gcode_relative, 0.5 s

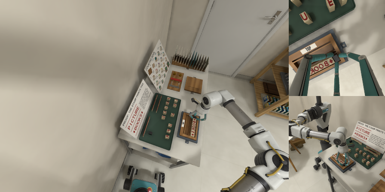R 640 -294 47, 6 -2 -100, 42 -91 4, 24, tips 0 -20 199, 12 7 198, -19 10 199. Camera 188 6 936, 53 11 -84, 20 -98 -1

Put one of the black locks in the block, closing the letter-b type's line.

G91 G1 X0.0 Y-0.1 Z-1.5 A0.0 B0.0 C0.0 S28.4
M100 (thumb) 0.0 -6.1 0.6
M100 (index) 1.2 0.9 0.1
M100 (middle) -6.7 5.7 1.4
